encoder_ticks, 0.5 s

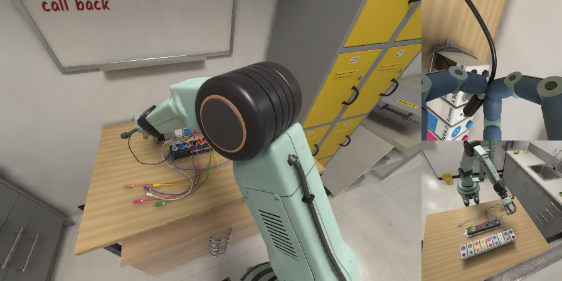R joints -26 26 94 70 -8 -46, 659 289 213, 78 26 -57, 62 -20 76, 3, tips 0 -14 133, 2 2 133, -10 6 132. Torso joints 291. Base. Camera 49 184 647, 68 -23 -70, -32 -95 0
1757,2348,3123,2844,1959,1528,3,0,-14,133,2,2,133,-10,6,132,291,0,0,2048

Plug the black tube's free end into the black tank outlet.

1761,2461,2937,3063,1812,1716,0,0,-8,130,-5,-3,127,-4,2,128,291,0,0,2048
